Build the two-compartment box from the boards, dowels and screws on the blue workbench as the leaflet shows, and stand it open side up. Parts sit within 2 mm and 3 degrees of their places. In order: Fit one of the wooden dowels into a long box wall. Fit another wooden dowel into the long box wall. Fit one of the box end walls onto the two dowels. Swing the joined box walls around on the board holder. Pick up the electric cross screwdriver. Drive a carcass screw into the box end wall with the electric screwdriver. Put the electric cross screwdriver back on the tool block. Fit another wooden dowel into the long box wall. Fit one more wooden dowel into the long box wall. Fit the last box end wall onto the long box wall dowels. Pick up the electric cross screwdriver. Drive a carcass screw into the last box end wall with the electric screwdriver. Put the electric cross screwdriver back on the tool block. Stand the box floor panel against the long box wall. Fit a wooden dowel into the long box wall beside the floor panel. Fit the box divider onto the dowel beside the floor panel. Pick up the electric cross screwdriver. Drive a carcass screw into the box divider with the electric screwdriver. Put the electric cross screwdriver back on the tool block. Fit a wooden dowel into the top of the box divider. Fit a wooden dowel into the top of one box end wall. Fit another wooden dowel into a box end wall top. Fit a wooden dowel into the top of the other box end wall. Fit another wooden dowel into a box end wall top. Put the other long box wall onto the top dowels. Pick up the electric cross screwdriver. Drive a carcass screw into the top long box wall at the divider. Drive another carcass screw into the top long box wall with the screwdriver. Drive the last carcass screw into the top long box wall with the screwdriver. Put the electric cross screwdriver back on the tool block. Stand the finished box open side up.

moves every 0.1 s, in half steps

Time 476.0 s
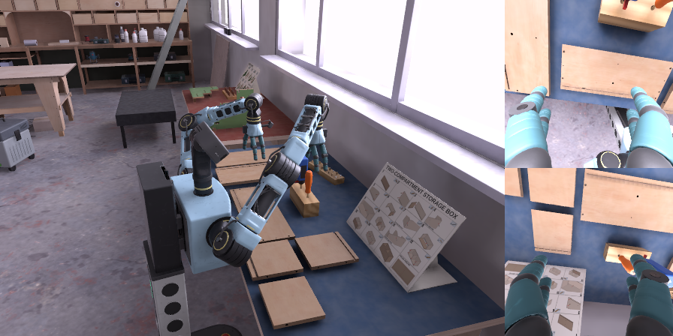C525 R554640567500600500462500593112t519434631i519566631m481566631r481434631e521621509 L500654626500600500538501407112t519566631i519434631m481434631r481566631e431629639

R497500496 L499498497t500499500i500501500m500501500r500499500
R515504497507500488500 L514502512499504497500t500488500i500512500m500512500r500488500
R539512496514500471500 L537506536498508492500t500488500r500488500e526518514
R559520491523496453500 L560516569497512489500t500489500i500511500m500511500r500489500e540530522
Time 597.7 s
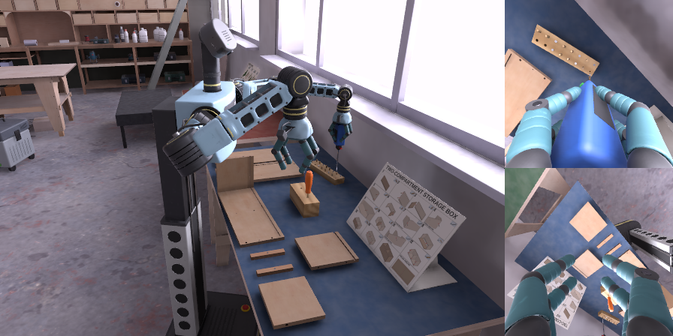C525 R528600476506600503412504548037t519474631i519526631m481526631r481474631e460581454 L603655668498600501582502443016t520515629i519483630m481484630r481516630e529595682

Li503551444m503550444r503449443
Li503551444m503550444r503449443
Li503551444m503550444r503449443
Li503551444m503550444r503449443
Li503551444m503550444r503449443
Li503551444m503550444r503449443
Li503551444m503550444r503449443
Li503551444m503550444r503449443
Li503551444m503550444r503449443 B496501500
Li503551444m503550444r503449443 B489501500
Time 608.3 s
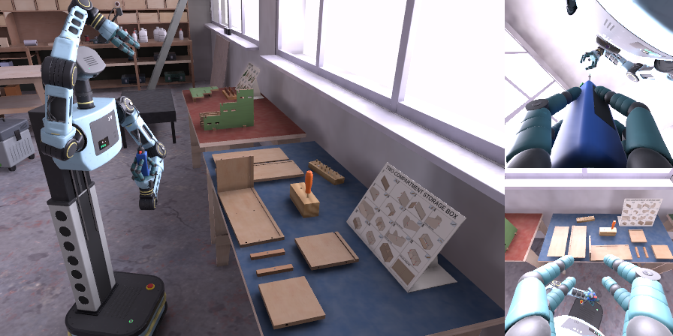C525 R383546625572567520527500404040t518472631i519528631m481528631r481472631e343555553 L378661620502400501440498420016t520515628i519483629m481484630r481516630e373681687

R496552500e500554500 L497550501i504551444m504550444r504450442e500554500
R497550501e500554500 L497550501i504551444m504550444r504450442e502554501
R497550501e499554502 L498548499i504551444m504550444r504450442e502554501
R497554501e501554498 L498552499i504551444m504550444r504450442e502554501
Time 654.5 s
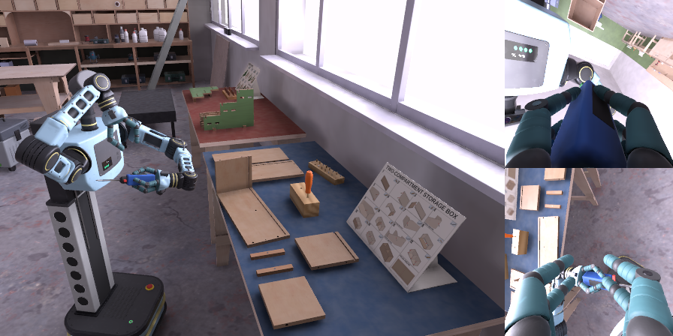C525 R389616557539591488414531460041t519472631i519528631m481528631r481472631e339604505 L382664578412476460529540413015t522513627i519482630m481484629r481516630e404670672

R513582393525564521500 L537468504487510427500
R513582393525564521500 L542468511487512427500
R511582392525564521500 L549468518487514427500
R511582392523566520500 L560472524485516428500
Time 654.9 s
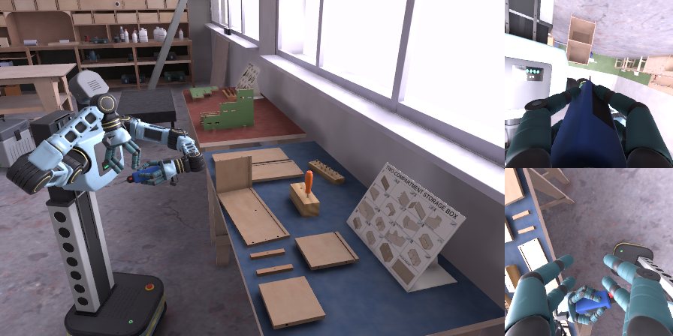C525 R391632537521597492402522503041t519472631i519528631m481528631r481472631e334617497 L390659579407516467536517408015t522513627i519482630m481484629r481516630e408655668

R512582395523564521500 L569478528482516429500
R511578401522560519500 L576490528476518430500
R510570410520554518500 L580502528473520433500
R508554427516544513500 L584514525472522435500
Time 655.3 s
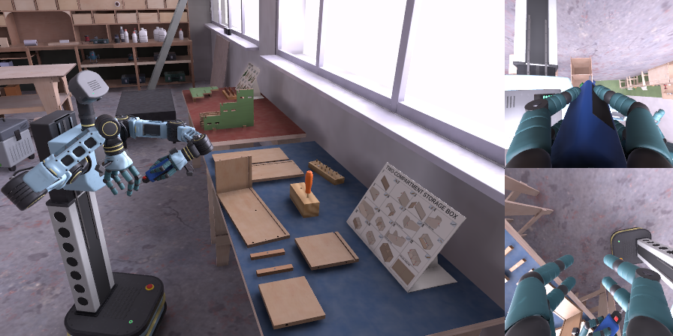C525 R393645521509600500407508537041t519472631i519528631m481528631r481472631e329628493 L403659583416547471528491404015t522513627i519482630m481484629r481516630e408644664

R505540446510532510500 L584522525472524435500
R503522470504518505500 L585526528475526434500
R500510487 L587528532477528433500
L589524537484530432500
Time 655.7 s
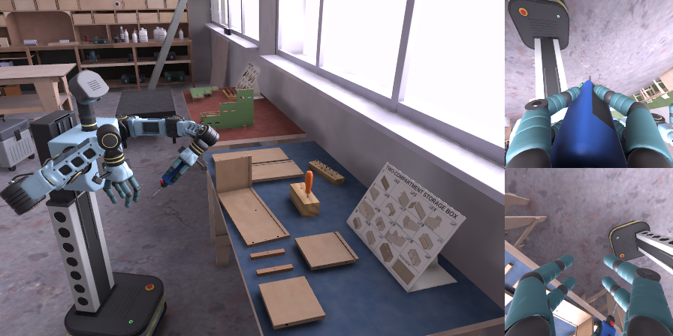C525 R393649515505600503412503547041t519472631i519528631m481528631r481472631e327632492 L416664586431568473510472404015t522513627i519482630m481484629r481516630e408638662

L592518541490534431500
L593508546496536432500
L597500553502536433500
L599490561509538434500
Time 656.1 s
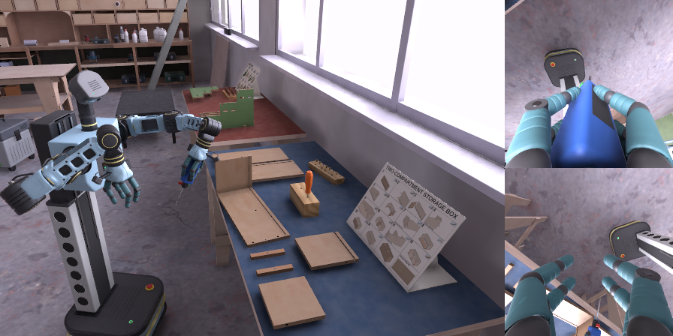C525 R393649515506600503412504547041t519472631i519528631m481528631r481472631e327632492 L434666594460590482476471407015t522513627i519482630m481484629r481516630e407631662

L599480565512538436500
L593468567516538441500
L585464565520534447500
L568464555518528458500
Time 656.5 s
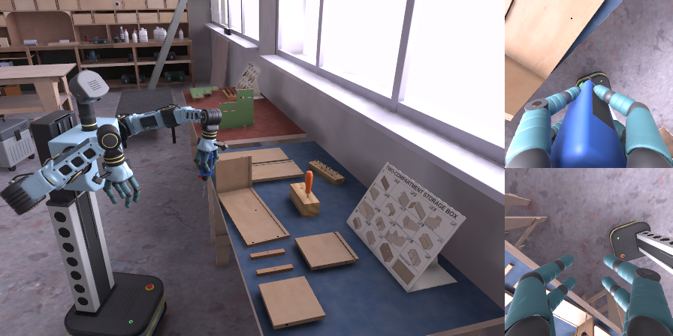C525 R393649515506600503412504547041t519472631i519528631m481528631r481472631e327632492 L451662605489599496451491413015t522513627i519482630m481484629r481516630e405624662

L551472544515520467500
L528482529511512481500
hold
L502496508
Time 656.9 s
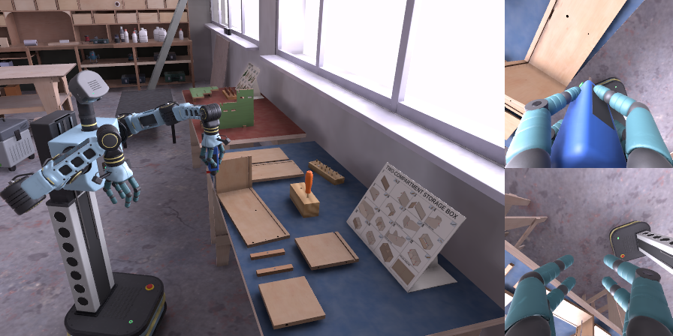C525 R393649515506600503412504547041t519472631i519528631m481528631r481472631e327632492 L456659609499600502445501417015t522513627i519482630m481484629r481516630e404621662

hold
hold
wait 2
L495498504
R497496505 L494498506
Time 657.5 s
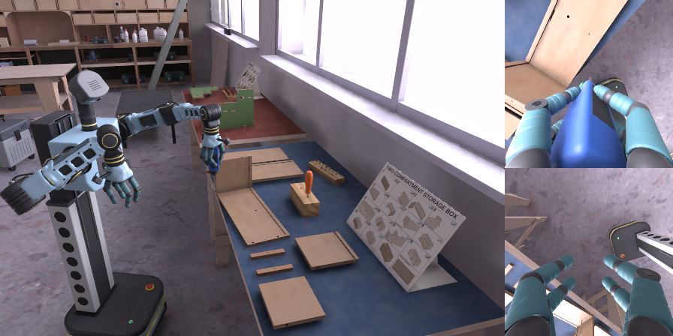C525 R393649515506600503412504547041t519472631i519528631m481528631r481472631e327632492 L456659609500600502445502417015t522513627i519482630m481484629r481516630e404621662

L494498506
L494498506
hold
hold
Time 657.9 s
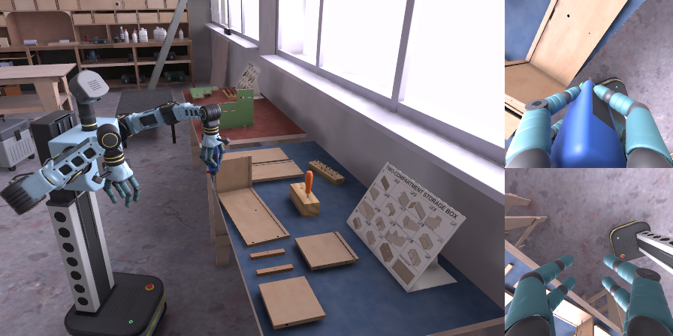C525 R393649515506600503412504547041t519472631i519528631m481528631r481472631e327632492 L456659609500600502445502417015t522513627i519482630m481484629r481516630e405621663

hold
B501500500
B506502500
B513504500
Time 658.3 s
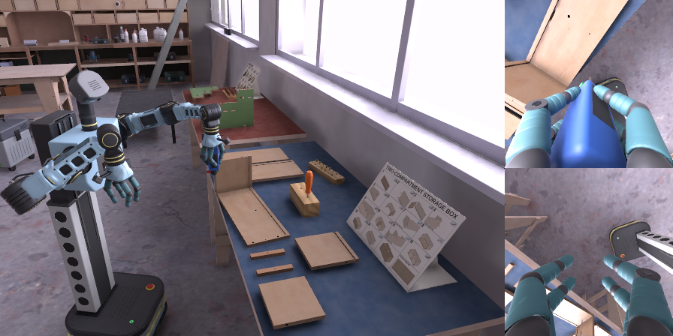C525 R394649515506600503412504547041t519472631i519528631m481528631r481472631e328632492 L457659609500600502445502417015t522513627i519482630m481484629r481516630e405621663

B521506500
B528508500
B535511500
B540512500
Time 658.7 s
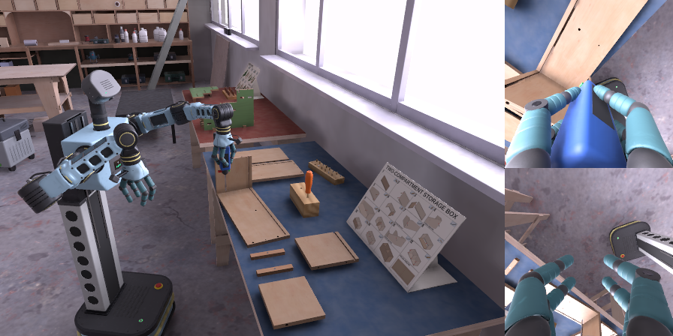C525 R406649517506600503412504547041t519472631i519528631m481528631r481472631e340631494 L468660611500600502445502417015t522513627i519482630m481484629r481516630e417621665

B545514500
B550515501
B554516501
B556517500
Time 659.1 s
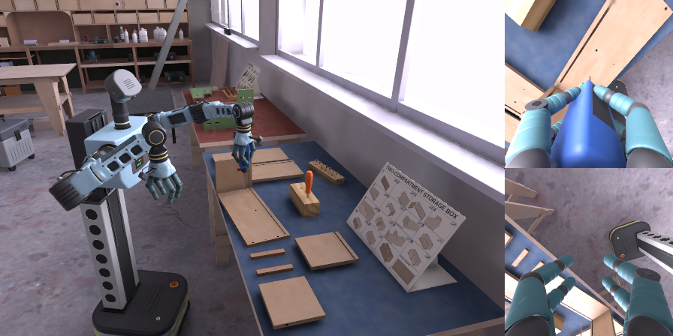C525 R430649521506600503412504547041t519472631i519528631m481528631r481472631e361631497 L492659615500600502445502417015t522513627i519482630m481484629r481516630e438621668

B558517500
B559518500
B559517501
B557517500
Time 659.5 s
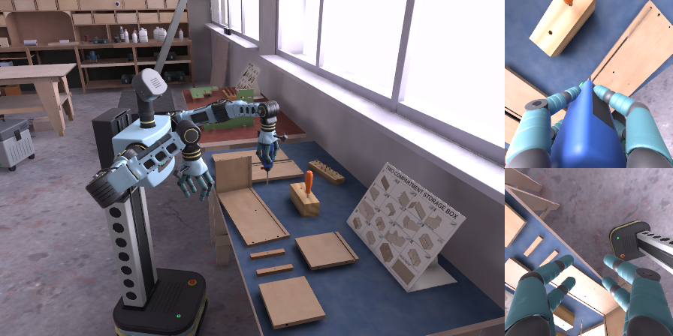C525 R455649525506600503412504547041t519472631i519528631m481528631r481472631e386632501 L518660619500600502445502417015t522513627i519482630m481484629r481516630e463621672

B555516500
B551516500
B547515500
B542513500
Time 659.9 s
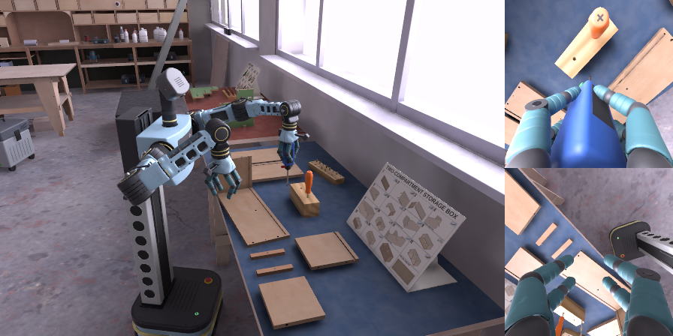C525 R477649528506600503412504547041t519472631i519528631m481528631r481472631e408632504 L539660623499600502445502417015t522513627i519482630m481484629r481516630e485621676

B537511500
B531509501
B524507500
B517505500
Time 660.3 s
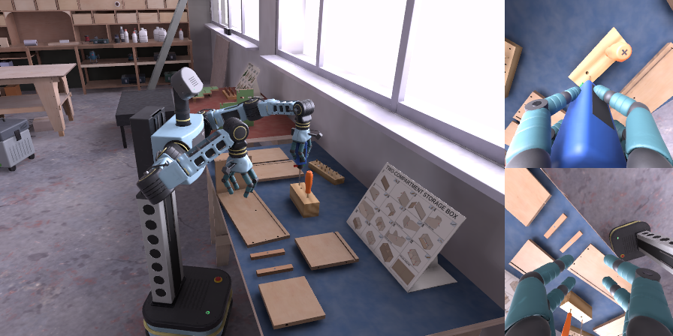C525 R490649530506600503412504547041t519472631i519528631m481528631r481472631e422632507 L552660624499600502445502417015t522513627i519482630m481484629r481516630e499621678

B509503500
hold
hold
hold
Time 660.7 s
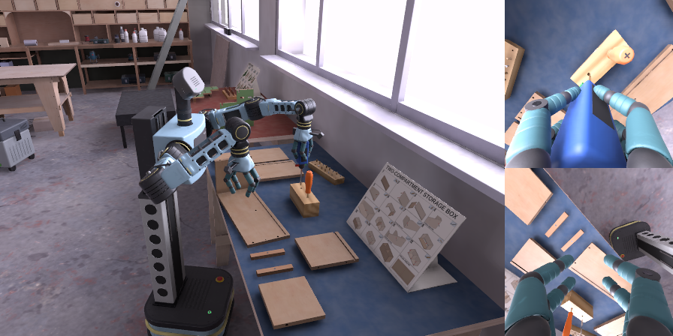C525 R490649530506600503412504547041t519472631i519528631m481528631r481472631e424632507 L553659625500600502445502417015t522513627i519482630m481484629r481516630e501621679

hold
hold
hold
hold
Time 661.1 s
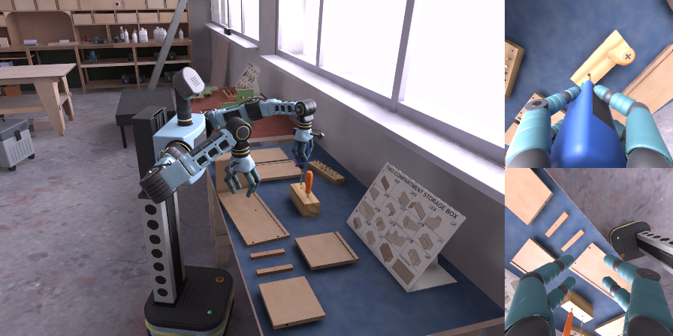C525 R491649530506600503412504547041t519472631i519528631m481528631r481472631e425632507 L553660625499600502445502417015t522513627i519482630m481484629r481516630e501621678

hold
hold
hold
hold
L498512504502502501500
